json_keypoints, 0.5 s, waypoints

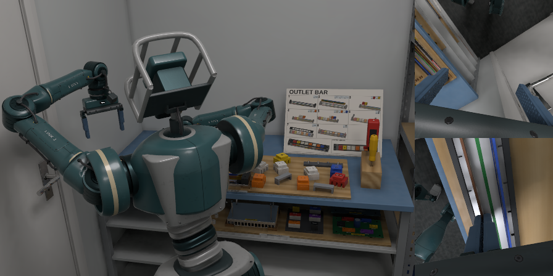R 426 -215 46, -1 0 -100, 73 -68 -1, 2. L 403 104 316, 0 0 -100, 0 100 0, 110. Base. Camera -1005 458 836, 82 -44 -38, -49 -87 -6
{"right": {"points": [427.2, -215.6, 165.5, 417.7, -207.8, 45.6, 433.9, -223.1, 45.4]}, "left": {"points": [403.1, 103.9, 435.6, 403.1, 168.8, 315.6, 403.2, 38.8, 315.7]}, "base": [0.0, 0.0, 0.000]}

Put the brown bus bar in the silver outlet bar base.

{"right": {"points": [425.7, -215.2, 163.5, 417.8, -207.7, 43.6, 432.2, -221.5, 43.4]}, "left": {"points": [403.5, 103.6, 435.6, 403.5, 168.5, 315.6, 403.6, 38.5, 315.6]}, "base": [0.0, -0.2, 0.000]}
